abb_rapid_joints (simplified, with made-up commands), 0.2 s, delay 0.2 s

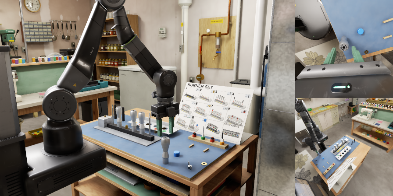R joints 27 36 105 0 39 -102, 389 -239 155, 0 0 -100, 97 -25 0, 47. Torso joints 479. Base. Camera -365 -853 524, 71 67 -22, 68 -73 -2
MoveAbsJ [26.7,35.6,104.9,-0.2,39.4,-102.1], v10, fine, tool0;
g_MoveTo 47.5;
Set_torso [479.2];
Set_base [0.0,0.0,0.0];

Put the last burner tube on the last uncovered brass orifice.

MoveAbsJ [26.5,36.9,105.1,-0.2,37.9,-102.3], v50, fine, tool0;
